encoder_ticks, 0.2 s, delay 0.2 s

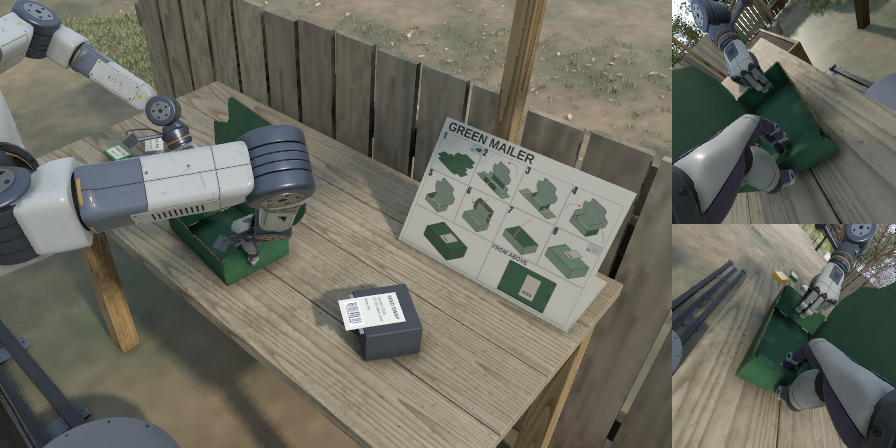R joints 95 25 -144 96 12 10 64, 470 -60 44, 4 8 -100, 7 99 8, 5, tips 14 36 124, 23 55 125, 6 57 124, -10 43 54, -22 42 51. L joints 81 51 -116 99 -68 31 121, 469 175 57, 4 3 -100, -7 100 2, 28, tips 15 -25 124, 24 -68 125, 6 -69 125, -10 -40 63, -21 -39 58. Torso joints 767. Base. Camera 28 -958 956, 46 61 -64, 80 -61 -1
3130,2333,414,3141,2187,2165,2771,5,14,36,124,23,55,125,6,57,124,-10,43,54,-22,42,51,2972,2630,724,3176,1276,2405,3422,28,15,-25,124,24,-68,125,6,-69,125,-10,-40,63,-21,-39,58,767,0,0,2048

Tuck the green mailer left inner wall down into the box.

3106,2323,408,3110,2190,2185,2776,1,16,48,120,22,50,123,6,54,123,-10,43,56,-22,42,51,2983,2659,643,3246,1044,2208,3541,20,15,-30,124,24,-66,125,6,-64,124,-10,-41,59,-21,-39,55,766,0,0,2048
